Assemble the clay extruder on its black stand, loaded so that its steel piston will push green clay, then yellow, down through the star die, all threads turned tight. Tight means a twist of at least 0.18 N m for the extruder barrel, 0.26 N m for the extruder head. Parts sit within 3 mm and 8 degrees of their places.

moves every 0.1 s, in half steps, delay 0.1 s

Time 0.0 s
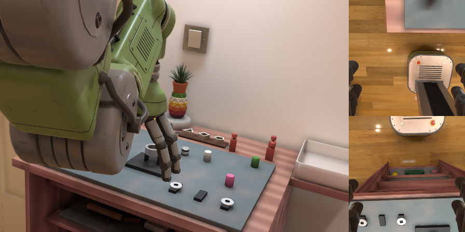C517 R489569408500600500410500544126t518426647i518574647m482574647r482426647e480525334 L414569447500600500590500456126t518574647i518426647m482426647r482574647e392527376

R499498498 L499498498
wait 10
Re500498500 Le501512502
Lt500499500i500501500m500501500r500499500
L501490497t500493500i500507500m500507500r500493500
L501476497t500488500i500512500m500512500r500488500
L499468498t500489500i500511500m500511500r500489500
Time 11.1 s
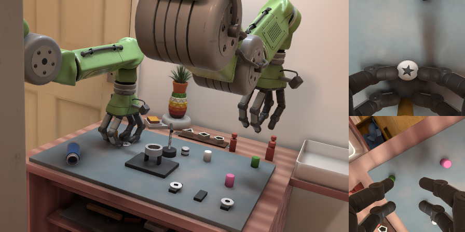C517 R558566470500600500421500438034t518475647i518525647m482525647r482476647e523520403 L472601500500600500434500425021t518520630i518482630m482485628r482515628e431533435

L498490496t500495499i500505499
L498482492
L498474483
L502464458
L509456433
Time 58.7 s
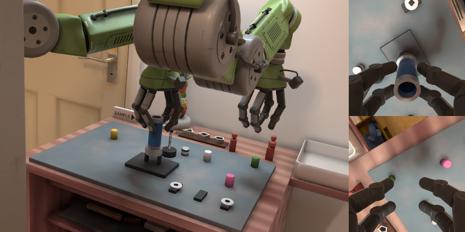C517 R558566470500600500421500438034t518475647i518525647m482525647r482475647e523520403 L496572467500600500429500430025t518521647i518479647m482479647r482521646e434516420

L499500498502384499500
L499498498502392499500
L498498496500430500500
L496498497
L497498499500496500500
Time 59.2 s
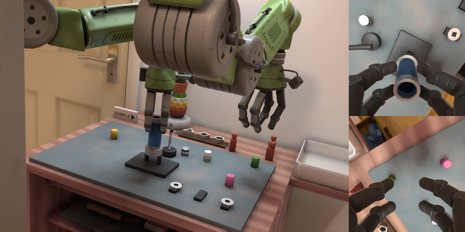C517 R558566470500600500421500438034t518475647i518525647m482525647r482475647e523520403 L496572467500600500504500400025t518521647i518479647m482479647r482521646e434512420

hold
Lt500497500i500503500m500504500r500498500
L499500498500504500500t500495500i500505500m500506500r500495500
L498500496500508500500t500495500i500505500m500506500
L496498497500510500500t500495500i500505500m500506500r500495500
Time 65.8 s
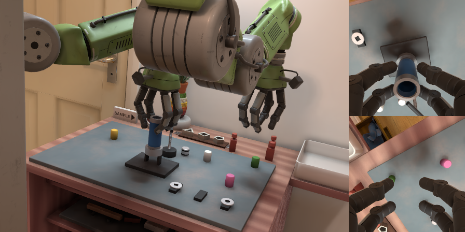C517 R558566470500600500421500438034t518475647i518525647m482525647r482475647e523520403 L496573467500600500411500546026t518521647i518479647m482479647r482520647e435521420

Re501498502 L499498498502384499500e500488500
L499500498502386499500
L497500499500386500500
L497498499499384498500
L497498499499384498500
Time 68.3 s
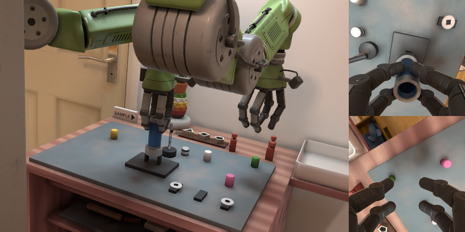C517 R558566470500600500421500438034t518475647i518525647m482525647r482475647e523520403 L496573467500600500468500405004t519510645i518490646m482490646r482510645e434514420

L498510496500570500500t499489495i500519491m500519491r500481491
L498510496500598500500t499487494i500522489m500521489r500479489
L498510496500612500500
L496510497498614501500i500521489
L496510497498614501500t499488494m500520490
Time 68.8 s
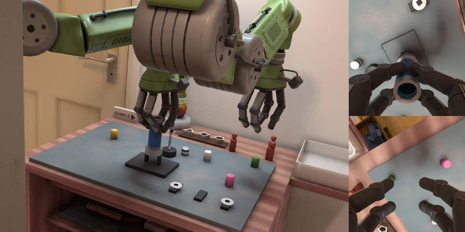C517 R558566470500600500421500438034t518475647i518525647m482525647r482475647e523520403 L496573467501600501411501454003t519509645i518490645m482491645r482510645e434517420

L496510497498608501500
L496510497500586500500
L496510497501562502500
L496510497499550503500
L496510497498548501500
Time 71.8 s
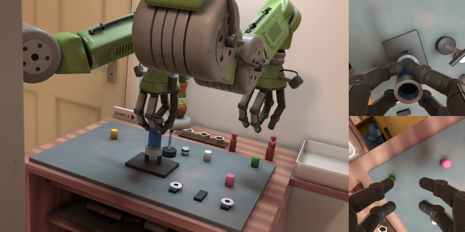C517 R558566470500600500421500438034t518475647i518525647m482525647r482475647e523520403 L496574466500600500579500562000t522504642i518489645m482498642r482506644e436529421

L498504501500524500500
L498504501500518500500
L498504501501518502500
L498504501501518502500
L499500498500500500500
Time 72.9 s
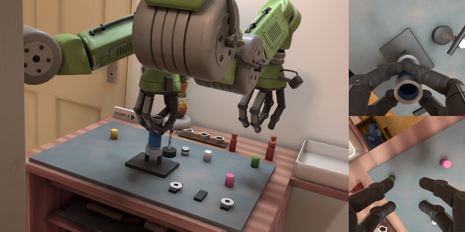C517 R558566470500600500421500438034t518475647i518525647m482525647r482475647e523520403 L496574466500600499589500546000t522502642i518489645m482499642r482507644e436529421

L500514500500506500500
L499516498500510500500
L499518498500512500500
L499518498500514500500
L499516498501512502500
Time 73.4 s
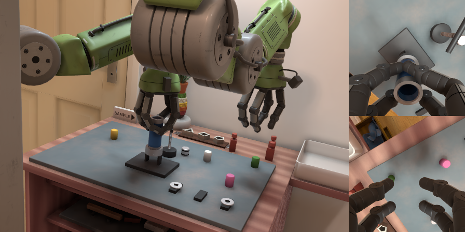C517 R558566470500600500421500438034t518475647i518525647m482525647r482475647e523520403 L496575466501600499592499539000t522501641i518489645m482500641r482507644e436529421

L499516498501508502500
hold
hold
L497518499498510501500
L499522498498516501500
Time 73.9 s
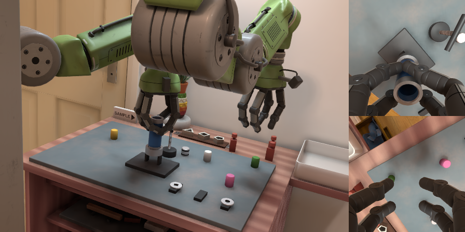C517 R558566470500600500421500438034t518475647i518525647m482525647r482475647e523520403 L496575467501600500594499535000t522501640i518488645m482500641r482508644e436530421

hold
L497520499501506502500
hold
L499520498t496497499i500524488m500510495r500479489
hold
L499522498498510501500
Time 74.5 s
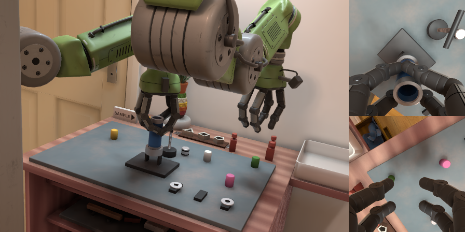C517 R558566470500600500421500438034t518475647i518525647m482525647r482475647e523520403 L496575467501600500595499530000t522500640i518488646m482501640r482509645e436530421

L497524499498516501500
hold
L499524498501506502500
hold
hold
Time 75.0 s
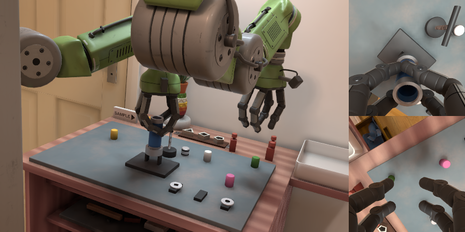C517 R558566470500600500421500438034t518475647i518525647m482525647r482475647e523520403 L496575467500600500597499523000t522499640i518488646m482502639r482510645e436530421

L497522499498510501500
L497522499498516501500
L497522499498512501500t496499500i500524489m500508497r500477489
hold
L497522499501502502500t496501501i500523490m500507498r500478490
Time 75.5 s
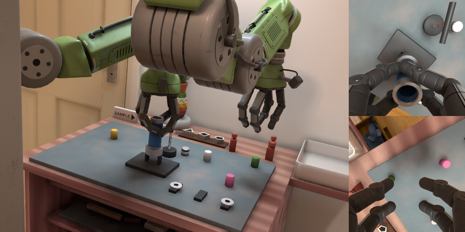C517 R558566470500600500421500438034t518475647i518525647m482525647r482475647e523520403 L496575467501600499599499516000t522497639i518488646m482502639r482511646e436530422

L497522499501502502500t496502501i500522490m500506498r500479490
Lt496503502i500521491m500505499r500480491
Lt497503502i500520491m500504499r500481491
L499516498501498502500t497508504i500512495m500496502r500489495
L500508500501494502500t497520506i500496499m500481506r500504499
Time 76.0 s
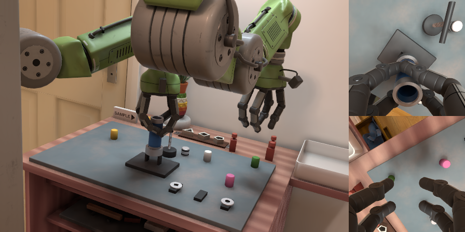C517 R558566470500600500421500438034t518475647i518525647m482525647r482475647e523520403 L496575467501600500599499517000t523498640i518488646m482502640r482512646e436530422

L500502500501492502500t497528507i500485501m500471507r500515501
L499496498500490500500t497529506i500484501m500468507r500517501
L496492500502490499500t497519502i500485501m500468506
L495490498502490499500t498506500i500494500m500486501
L495492496500490500500t499500500i500499500m500498500
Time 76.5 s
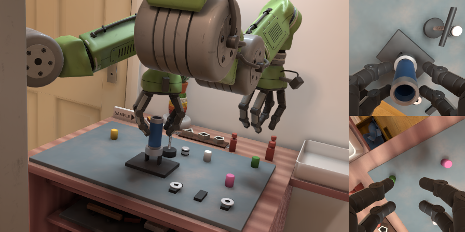C517 R558566470500600500421500438034t518475647i518525647m482525647r482475647e523520403 L496574467500600501597500525044t518530647i518470647m482468647r482527646e436530421

L498494496500486500500m500504500
L499492498500482500500m500504500
L497494499500478500500
L497492499500474500500
L499490498500474500500
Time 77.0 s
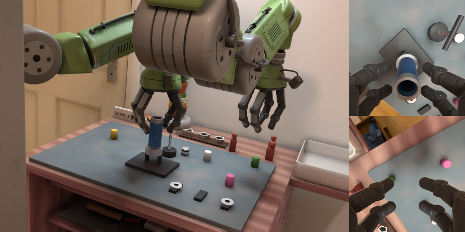C517 R558566470500600500421500438034t518475647i518525647m482525647r482475647e523520403 L496572467500600500591500542040t518528647i518472647m482471647r482528646e436528421

L499494498500484500500
hold
hold
hold
L503498489
L507498480
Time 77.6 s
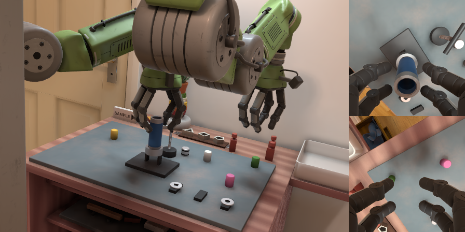C517 R558566470500600500421500438034t518475647i518525647m482525647r482475647e523520403 L496572467500600500588500548040t518528647i518472647m482471647r482528646e436527421

L507498480
L504498486
hold
L500500496
hold
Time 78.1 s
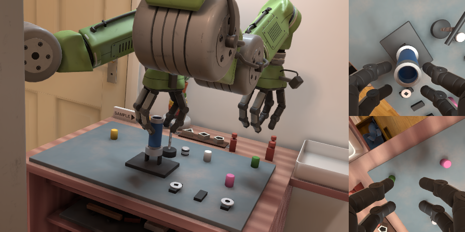C517 R558566470500600500421500438034t518475647i518525647m482525647r482475647e523520403 L498572463500600500588500548040t518528647i518472647m482471647r482528646e436527420

hold
L497498499t500497500i500503500m500503500r500498500
Lt500495500i500505500m500505500r500492500
L497500499500502500500t500495500i500505500m500505500r500490500
Lt500495500i500505500m500505500r500496500
L497502499500504500500t500495500i500505500m500505500r500496500
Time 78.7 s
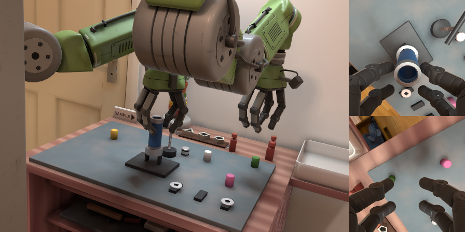C517 R558566470500600500421500438034t518475647i518525647m482525647r482475647e523520403 L498572463500600500588500547031t518524647i518476647m482476647r482521646e436527420

L497506499500506500500t500499500i500502500m500502500r500500501
L496506497500510500500t500490496i500514495m500514495r500486495
L495506496500512500500t500480492i500528488m500526488r500473488
L495504496500514500500t500476489i500534483m500530484r500469483
L496502497500514500500t500478490i500531485m500519490r500481490
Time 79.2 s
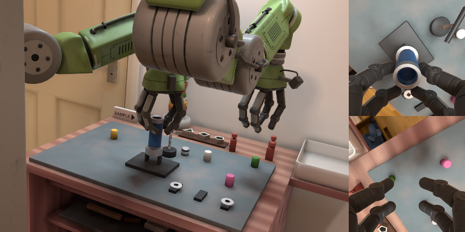C517 R558566470500600500421500438034t518475647i518525647m482525647r482475647e523520403 L498573463500600500591500540025t518521646i518479646m482493641r482505641e436528420

L496502497t500478491i500530487m500514494r500486494
Lt500480492i500528488m500512495r500488495
Lt499481493i500527489m500511496r500489495
Lt499482494i500525491m500510496r500491496
Lt499484495i500522492m500507497r500493497
L496506497500504500500t500485495i500521493m500506498r500494498
L496512497500510500500t500487495i500519493m500504498r500496498
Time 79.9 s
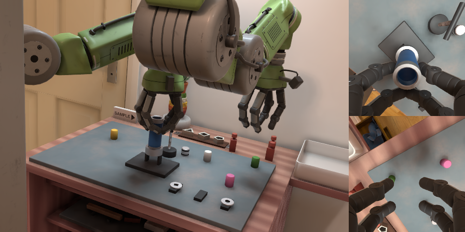C517 R558566470500600500421500438034t518475647i518525647m482525647r482475647e523520403 L498573463500600501594500535025t519520646i518479646m482493642r482505642e436529420

L495514498498516501500t500488496i500517495m500502499r500498499
L494514497498522501500t499489497i500515496m500501500r500499500
L494512497498524501500t499490497m500499500r500499500
L494510497498524501500i501514496r500500499
L494508497497516499500t500491497i501513496r500501500
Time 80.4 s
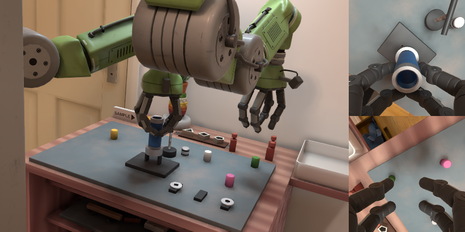C517 R558566470500600500421500438034t518475647i518525647m482525647r482475647e523520403 L497574463500600501598500518026t519521646i518479646m482491643r482506643e436530419

L495506496i501513496
Li501514496
Lt499490496i501515495m500502499r500498499
Lt499485495i501521493m500507497r500493497
Lt499474488i501536482m500521488r500478487
L497506495500502500500t499464480i501549468m500534476r500466475
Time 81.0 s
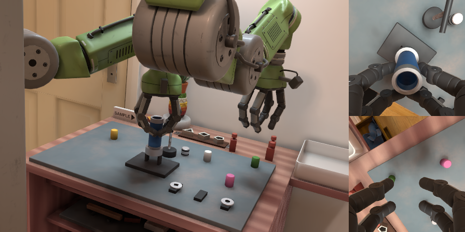C517 R558566470500600500421500438034t518475647i518525647m482525647r482475647e523520403 L497575463500600500599500516025t519520646i518479646m482493642r482505642e435530419

L495506496500508500500t499464479i501549467m500533475r500467474
L495508496498512501500t500463479i501549467m500533476
L494508494498516501500i501549467
L494508494498518501500i501550467
L493508495498518501500
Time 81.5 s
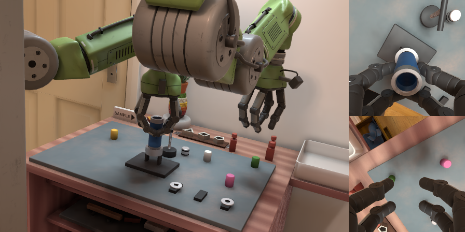C517 R558566470500600500421500438034t518475647i518525647m482525647r482475647e523520403 L496575463500600501600500506023t520519645i518479646m482494641r482504641e435531419

L493508495498516501500
hold
L495508496498506501500t498464480i501550467
Li501550467
Li502550466
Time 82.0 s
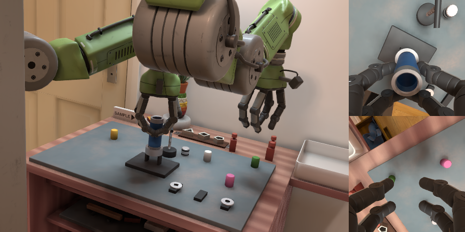C517 R558566470500600500421500438034t518475647i518525647m482525647r482475647e523520403 L496575464500600501600500499018t520516645i518481646m482494641r482504641e435531419

Lt498468482i502548467
Lt498476485m500534475r500466474
Lt497479487i500542471m500532477r500467476
L500506488499506498500t497481489i500540474m500530480r500469479
L500508488499512498500t497482489i500538475m500529481r500471480
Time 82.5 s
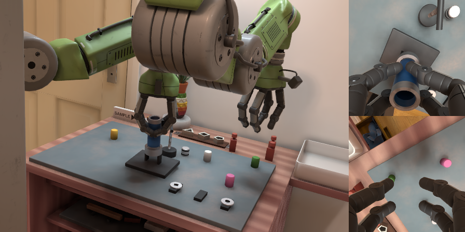C517 R558566470500600500421500438034t518475647i518525647m482525647r482475647e523520403 L495575464500600501600501497002t521505641i518486644m482495641r482504641e435531419

L499510489497520499500t497484491i500537477m500527483r500472482
L497512490497528499500i500536478m500526483r500473482
L497512490497530499500t497485492i500535479m500524485r500474483
L494512489497530499500t497486492r500474483
L494510489497528499500t496487492i500534479m500522486
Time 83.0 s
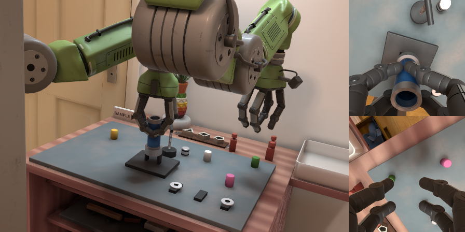C517 R558566470500600500421500438034t518475647i518525647m482525647r482475647e523520403 L495576464500600501597500476000t522503641i518487644m482498640r482504642e434533419

L492510490498526501500t496488493i500534480m500520486r500475484
L493510492498518501500
hold
hold
hold
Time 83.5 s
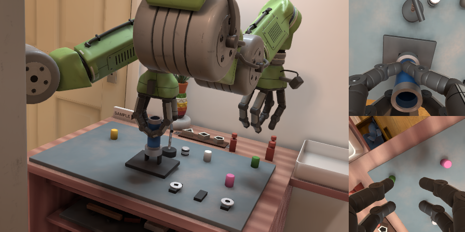C517 R558566470500600500421500438034t518475647i518525647m482525647r482475647e523520403 L495576464500600501594501465000t522501640i518487644m482499640r482506642e435537420

L495508496t498493495i500530483m500516489r500477486
L498508501t498503501i500515493m500502498r500492496
L500506504t496517505i500497500m500485504r500510503
L500504504t496521506i500490502m500478506r500517505
L499500503t496522505i500488502m500476507r500518505
L502498504t496520504m500482504r500518505
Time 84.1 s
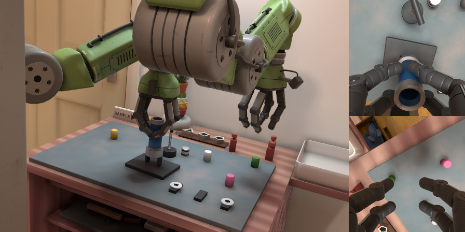C517 R558566470500600500421500438034t518475647i518525647m482525647r482475647e523520403 L495576465500600500593500464017t520516645i518483645m482486644r482514644e436537421

L502496504t498508502i500496501m500494501r500509502
L501494502t500499500m500499500r500501500
L499494498t501495500m500502500
Li500501500r500497499
Lr500498500
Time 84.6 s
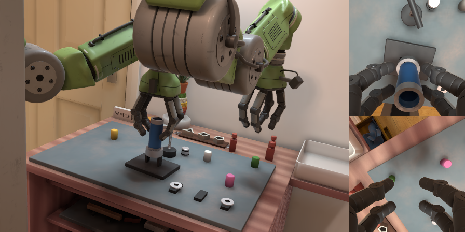C517 R558566470500600500421500438034t518475647i518525647m482525647r482475647e523520403 L496576466500600500593500464032t518524647i518476647m482476647r482524647e437537422

hold
R497500499500498500500 L497496499500498500500
R496506502500484500500 L499488498500486500500
R497514506500468500500 L499474498499472498500
R498528517500460500500 L499452498499466498500
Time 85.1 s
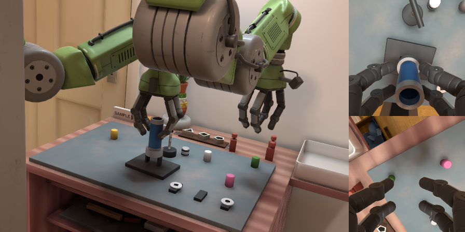C517 R558567471500600500426500432034t518475647i518525647m482525647r482475647e523521404 L496574466500600500595500470030t519523647i518477647m482477647r482523647e437535422

R498542526500460500500 L493436504500466500500
R500554534502460499500 L475444525500466500500
R501560536502460499500 L455466547500466500500
R500554534502460499500 L440486565498464501500
R500544525502462499500 L435498572500464500500e482482526
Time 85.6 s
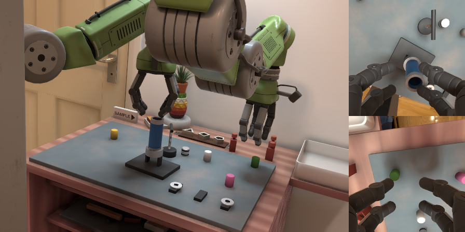C517 R559580478499600500455499411034t518475647i518525647m482525647r482475647e525523410 L490562472501600500600499501030t519523647i518477647m482477647r482523647e435527425

R500530516502466499500 L433504573500466500500e482486526
R499516507502474499500 L433506573501466502500
R498506501502486499500 L434508570501466502500
L435508570503466501500
L435508570503466501500
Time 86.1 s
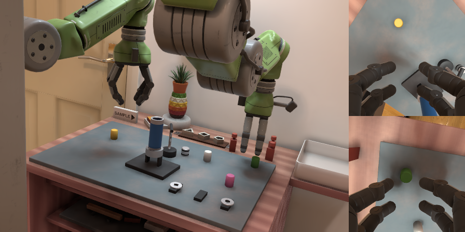C517 R559586482499600500477500403034t518475647i518525647m482525647r482475647e525523412 L473564492500600499595500532030t519523647i518477647m482477647r482523647e431526433

L438508570502466499500
L444508560500466500500
L453506548501466502500
L470504532503472501500
L483500519503478501500
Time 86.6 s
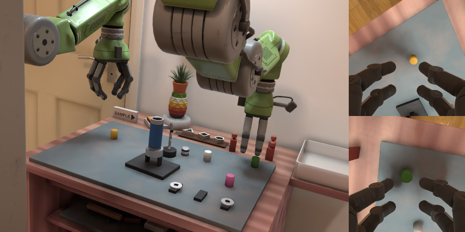C517 R559586482499600500476500403034t518475647i518525647m482525647r482475647e525523412 L459567508500600499580500560030t519523647i518477647m482477647r482523647e428525441

L491498505
L496498500502496499500
hold
L499500498500500500500
hold
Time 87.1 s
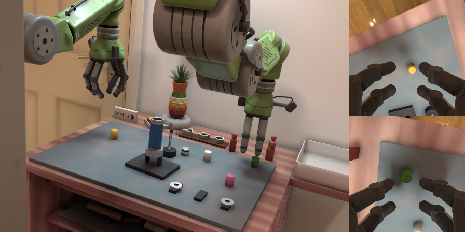C517 R559586482499600500476500403034t518475647i518525647m482525647r482475647e525523412 L457567510500600500576499565030t519523647i518477647m482477647r482523647e428525441

L501498497
R499500498
R499508498
R499518498
R499526498
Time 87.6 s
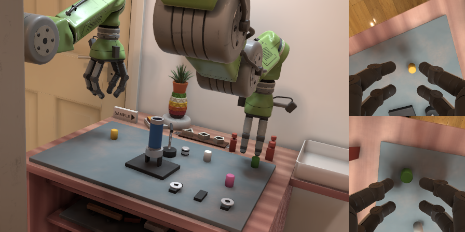C517 R559587482499600500476500403034t518475647i518525647m482525647r482475647e525523412 L458567510500600500576500565030t519523647i518477647m482477647r482523647e428524441

R499530498
R499524498
R498514496
R498506496
hold
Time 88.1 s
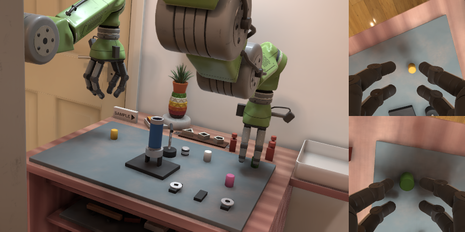C517 R559593482499600500476500403034t518475647i518525647m482525647r482475647e526524412 L458567510500600500576500565030t519523647i518477647m482477647r482523647e428524441

hold
hold
Rt500505500i500494500m500494500r500506500
Rt500511500i500489500m500489500r500511500
Rt500503499i500495499m500495499r500504499
Rt500506498i500490497m500490497r500509497
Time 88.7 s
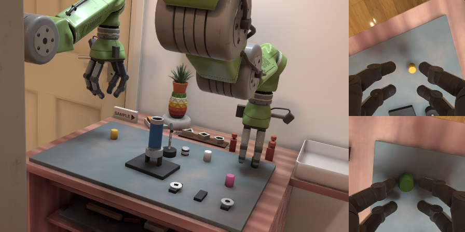C517 R559594482499600500476500403020t518482647i518518647m482518647r482482647e526524412 L458567510500600500576500565030t519523647i518477647m482477647r482523647e428524441

Rt500500501i500499500m500496500r500503500
Rt500503500i500497500m500497500r500503500
Rt500505499i500493498m500495499r500505499
Rt500505498i500491497m500495498
R499496498t500506498i500490497m500494498r500506498
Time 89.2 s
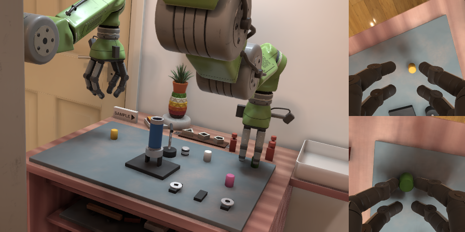C517 R559594482499600500476500403017t518483646i518516646m482512645r482488645e526524412 L458567510500600500576500565030t519523647i518477647m482477647r482523647e428524441

R499492498i500491497
R498486496500490500500t500507498
R494480494500476500500
R483470489502464499500
R464454483502460499500
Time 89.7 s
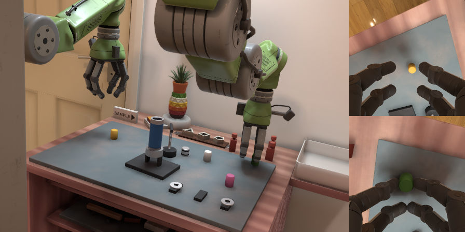C517 R558591481500600500487500401016t518483647i518515646m482507644r482492644e524525411 L458567510500600500576500565030t519523647i518477647m482477647r482523647e428524441

R442446477500460500500
R429442475498460501500
R422446474498460501500
R419448473498460501500
R417452473498460501500
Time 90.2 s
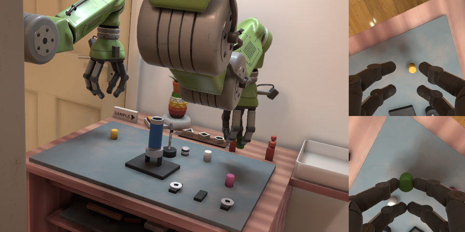C517 R542577476500600501524501403016t518483647i518515646m482507644r482492644e515528403 L458567510500600500576500565030t519523647i518477647m482477647r482523647e428524441

R417454473498460501500
R417456473498460501500
R415456474498460501500
R415458474498460501500
R415462474498460501500
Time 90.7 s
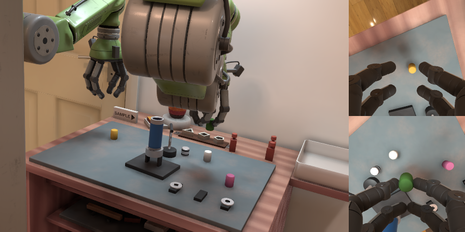C517 R521565469501600501556500417016t518483647i518515646m482507644r482492644e506527396 L458567510500600500576500565030t519523647i518477647m482477647r482523647e428524441

R414464472498458501500
R414466472498458501500
R420472475498460501500
R431482478499460503500
R452492483499464503500
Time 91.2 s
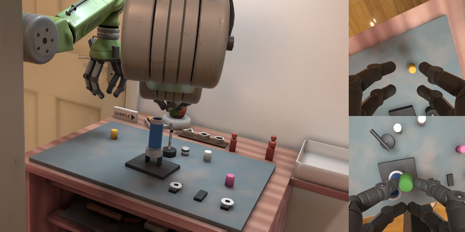C517 R500557463501600501582500443016t518483647i518515646m482507644r482492644e500523390 L457567510500600500576500565030t519523647i518477647m482477647r482523647e428524441

R473502488498470501500
R487506493498480501500
hold
R499500498
hold
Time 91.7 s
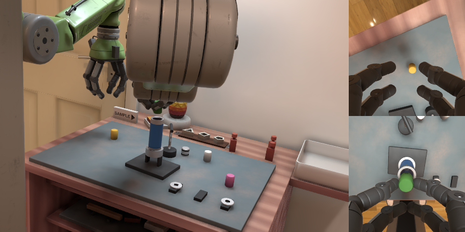C517 R494558461500600500592500460016t518483647i518515646m482507644r482492644e499523389 L458567510500600500576500565030t519523647i518477647m482477647r482523647e428524442

hold
R501504497
R501510497
R501514497
R501512497
R501510497
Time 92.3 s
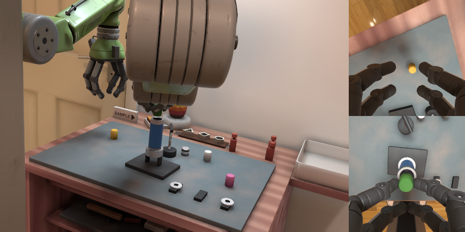C517 R494560461500600500592500460016t518483647i518515646m482507644r482492644e499525389 L457567510500600500576500565030t519523647i518477647m482477647r482523647e428524441

R501506497
R501508497
R501512497
R499512498
R499510498
